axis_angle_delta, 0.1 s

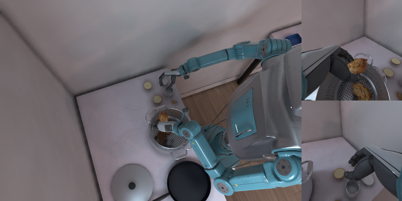R 473 -252 133, 26 56 -79, 91 -42 0, 30, tips 15 24 125, 21 69 125, 4 69 125. L 475 3 231, 8 -49 -87, -96 -27 7, 46, tips 15 -13 124, 21 -74 125, 4 -74 125. Base. Camera 513 338 1380, 3 -36 -93, -100 -8 0

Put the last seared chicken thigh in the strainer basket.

right position: 0.0 0.0 0.0; rotation: -0.57 -0.82 -0.06 0.1; gripper: 3.0; thumb: 0.0 -0.1 0.0; middle: 0.0 0.0 0.0
left position: -0.2 0.0 -3.5; rotation: -0.64 -0.76 0.04 0.6; gripper: 3.1; thumb: 0.1 -1.1 -0.1; index: 0.0 0.7 -0.1; middle: 0.0 0.4 -0.1
base: 0.0 0.0 0.0
